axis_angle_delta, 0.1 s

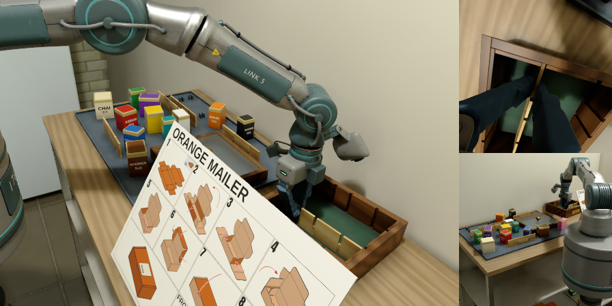R 727 -285 41, 1 1 -100, 97 26 1, 4. Base. Camera 308 -796 565, 38 77 -51, 91 -42 4

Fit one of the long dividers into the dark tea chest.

position: 0.0 0.0 -0.1; gripper: 1.4
base: 0.0 0.0 0.0
